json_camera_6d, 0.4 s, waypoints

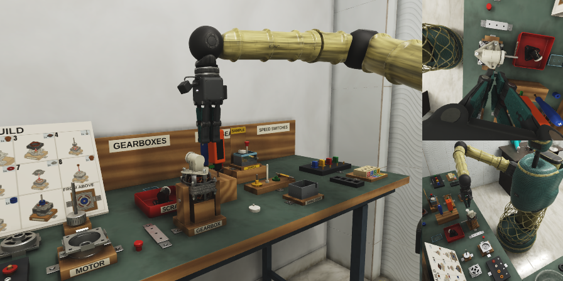R -6 -12 701, 3 99 14, -40 -12 91, 8. Base. Camera 315, -3 -99 -14
{"arm": {"position": [-0.006, -0.012, 0.701], "rotation": [-0.916, 0.084, -0.391, -0.399, -0.120, 0.909], "gripper": 0.008}, "base": [0.000, 0.000, 0.000]}

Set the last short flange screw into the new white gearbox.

{"arm": {"position": [0.009, 0.027, 0.714], "rotation": [-0.844, 0.105, -0.526, -0.535, -0.095, 0.840], "gripper": 0.000}, "base": [0.000, 0.000, 0.000]}
